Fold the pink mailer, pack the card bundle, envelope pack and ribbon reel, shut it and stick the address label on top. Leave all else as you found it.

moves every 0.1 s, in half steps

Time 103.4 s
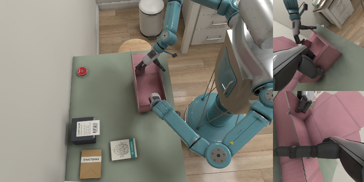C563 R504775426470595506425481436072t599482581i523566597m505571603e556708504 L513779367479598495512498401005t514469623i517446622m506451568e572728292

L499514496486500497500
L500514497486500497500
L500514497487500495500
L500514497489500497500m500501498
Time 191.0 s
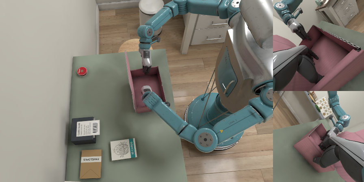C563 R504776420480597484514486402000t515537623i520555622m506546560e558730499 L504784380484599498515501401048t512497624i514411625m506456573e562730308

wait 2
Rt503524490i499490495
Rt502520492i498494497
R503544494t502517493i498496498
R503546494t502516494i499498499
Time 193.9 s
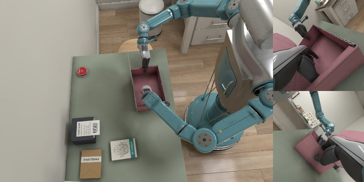C563 R504777425488584448512449415000t515545622i515568625m506546563e565742503 L504784381485599498515500401049t512495624i515406625m506456573e562730308

R492502515470502498500
R496514498473502498500
R497528497472500496500
R497538500468500495500t502506498
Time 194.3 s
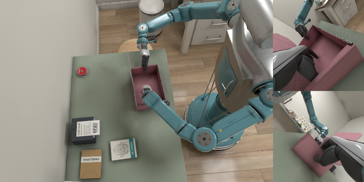C563 R504777425489573433510434426000t514543622i516570626m506545563e567748500 L504784381484599497514500401047t512493624i514407625m506456573e562730308

R499524490t502508498
R499500482496500498500
R501482475504500499500
R501468469506498500500t504512496i501485497
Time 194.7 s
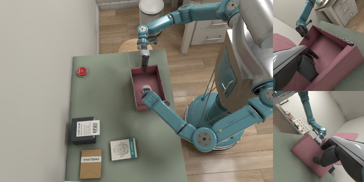C563 R504777424489572431509432428005t512536624i516566625m506545563e568749499 L504784381485599498514500401048t512495624i514408625m506456573e562730308

R501460469507498502500t504515495i501491498
R500458470513498502500t504519494
R501470472520498503500i500498499
R501484477527498505500t503517495i500501500
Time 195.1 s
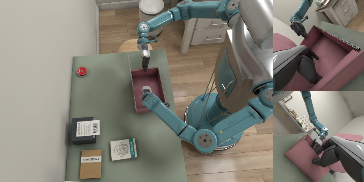C563 R505771419489580441511442419004t514533625i517559624m506545563e565743501 L504784380484599500514502401053t511502624i514412625m506456573e563731307

R501494480530498505500t501511497i499505501m500499501
R499498482528500504500t501511496m500499503
R498498486518500502500t501508497i500501500m500499504
Rm500499504
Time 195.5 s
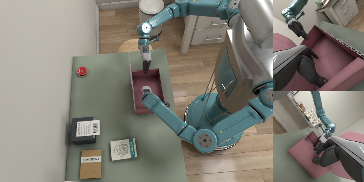C563 R505771418486590459512460409004t515535624i516563624m506544565e562737502 L504784380484599499514501401055t511503623i514409625m506456573e563731307

R497498494
Rt500508498i500499500
Rm500500501
R499502496m500500502
R497506497
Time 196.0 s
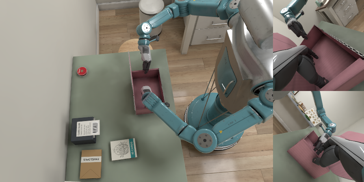C563 R505771418486590459513460409002t515535624i516562624m506543568e562737501 L504784380484599499514501401056t511503623i514407625m506456573e563731307

R496508498m500500502
R497510500 Lt504494501i501502501
R497512500 Lm500500499
R497512500 Lt504493501i501504501
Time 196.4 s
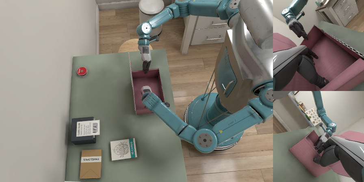C563 R505772418486590459513460409000t515539623i516562624m506543570e562738501 L504784380484599499514501401056t511503623i514407625m506456573e563731307

R496512501500500500500t501505499i500497499 Lt505491501i502506501m500500498
R497510503503500500500t501506499i500496499 Lt505487501i502511501m500500497
R497510503t501506498i500494498 Lt505486501m500500497
R497510503t501506498i501492498m500500499 Lm500500497
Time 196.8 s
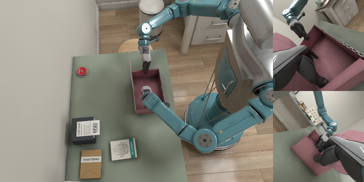C563 R505773419485590460513462409000t515542623i516563624m506543570e562738502 L504784380484599499514501401055t510501623i513407625m506456570e563731307

R497510506t501507498i501490498 Lt505488501i502510501m500500497
R497510506503498500500i502489497 Lt505491501i502507501m500500497
R496510501t502506498i502487496m500500499 Lt504494501i502506501m500500497
R497510497501500499500t502507498i502484495 Lt504496501i502505501m500500499
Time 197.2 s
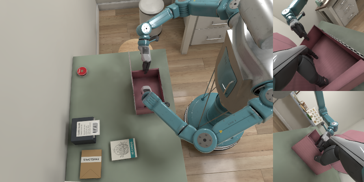C563 R505774419485591461514463408000t515544622i516564625m506543569e562737501 L504784380484599498515501401052t511499624i513407625m506456567e562731307

R499510496t502508497 Li502504501m500500501
Rt502509497i502483495m500501499 Lt504497501i502503501m500500503
Rt502511496i503483494 Lm500500503
Lt504497501i502502500m500500503
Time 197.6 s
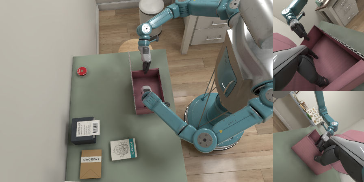C563 R505774419485591461513463408000t514543623i515563625m506544568e562737501 L504784380484599499515501401052t511499624i513408625m506456569e562731307

Rt502513495i503481493m500500499 Lt504498501m500500503
Rt503514494
Rt503515494i504480492m500500499 Li502501501m500500502
R499516499496500498500t503516493i504479491m500500499
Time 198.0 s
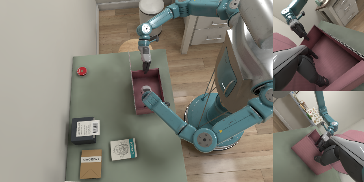C563 R505774419485591461513463408000t514544623i515563625m506544567e562737501 L504784380484599498515500401052t511499624i513408625m506456571e562731307

R499524499490500498500 Lm500500501
R499528499490500498500t503517492i503477490m500500499 Li502502501
R499530499494498497500i503475490m500500499 Lt504495501i502505501
R499530496506498497500t504519491i504476491 Lt504493501i502507501m500500498
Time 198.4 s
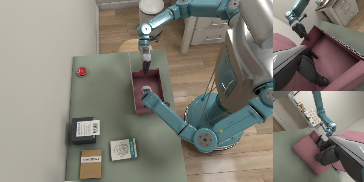C563 R505775419485588456513457411000t514546621i515564625m507544566e563740501 L504784380484599499515501401052t511499624i513408625m506456572e562731307

R499530493520500501500t505519491i505474490m500500499 Lt504490501i502509501m500500497
R499530490528500501500t505519491i505473489 Lm500500497
R500530489533498500500 Lm500500497
R503532489535496500500t503519491i500470487m500501499e476470484 Lm500500497
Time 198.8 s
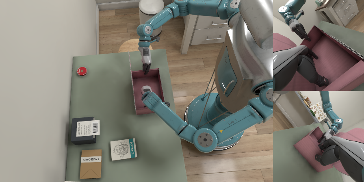C563 R504775420483595474513476404000t514548620i517565625m507544565e560735501 L504784380484599498515501401052t510499624i513408625m506456569e562731307

R502536487535498503500
R499538487535498503500t505521489i504469486m500501498 Lt505490501m500500497
R500534489535498500500
R500532492527498499500 Lm500500497
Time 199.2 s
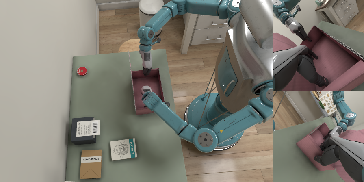C563 R505776419479598496514499401000t514544622i517562624m507545563e555728497 L504784380484599498515501401052t510499624i513408625m506456565e563731308

hold
Rt505526487i504473488
Lm500499499
Rt505526487i504475489
R499530499496500496500t504520491i503481493
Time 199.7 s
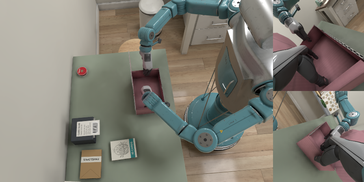C563 R505776418479598498514501401000t514543622i516561623m507545563e554727496 L504784380484599498515501401052t510499624i513408625m506455563e562731308

R499528496486500494500t504516494i503485495
R500524492483498494500t503513495i502488496
R500520489480498494500t503512496i502490498
R499518490478498494500t503512496i501492498
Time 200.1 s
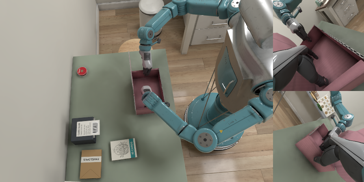C563 R505777418481597489514491401000t514540623i516559623m507545562e557731498 L504784380484599499515501401052t510499624i513408625m506455563e563731307

R499518493475498494500t503512496i501494499
R500522492482500495500i501496499 Lt505491501i503508501
R502528490492500497500t502512496
R500534489i500497499 Lm500500501
